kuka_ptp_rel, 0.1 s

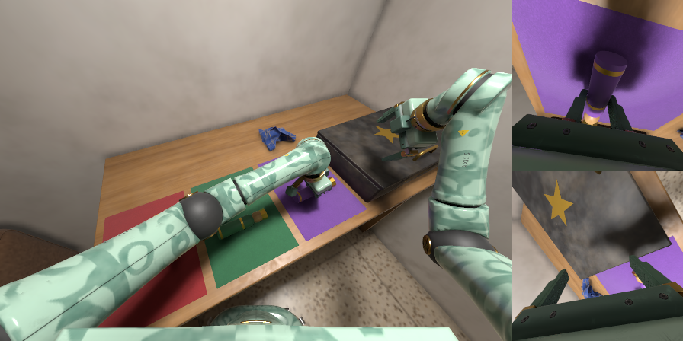R joints 45 29 3 107 151 148 36, 564 -382 200, 49 0 -87, -87 0 -49, 110. L joints 62 -19 -62 57 66 -94 26, 496 -198 35, 15 -30 -94, 91 42 1, 37. Torso joints 277. Base. Head 0 50. Camera 169 0 527, 64 0 -77, 0 -100 0

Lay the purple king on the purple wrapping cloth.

L: PTP_REL {A1 -0.12, A2 -0.17, A3 -0.10, A4 -0.67, A5 -0.35, A6 0.71, A7 -0.52}
L: GRIP(32.7)
